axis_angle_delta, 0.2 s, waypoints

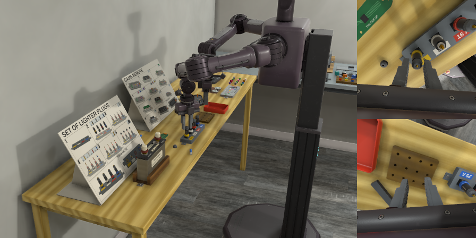R 439 -116 907, 0 0 -100, -40 92 0, 28. L 439 172 879, 0 0 -100, -69 -73 0, 25. Base. Camera -160 1788 1661, 34 -85 -40, -93 -37 1

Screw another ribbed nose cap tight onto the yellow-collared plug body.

right position: 0.0 0.1 0.0; rotation: -0.90 -0.44 0.08 0.1
left position: 0.0 0.0 0.0; rotation: -0.01 0.02 1.00 2.2; gripper: 1.1
base: 0.0 0.0 0.0
